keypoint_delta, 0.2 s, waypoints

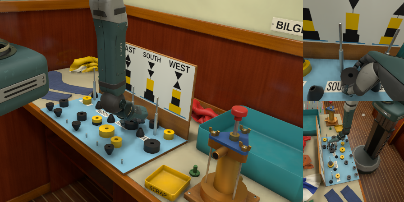R -38 549 1012, -22 82 53, 93 0 38, 34, tips 15 12 124, 15 77 125, 7 44 73. Camera 1400, 3 41 91, 100 -6 0

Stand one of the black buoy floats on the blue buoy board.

R500494500514499506485499494t500513498i501487498m500500497
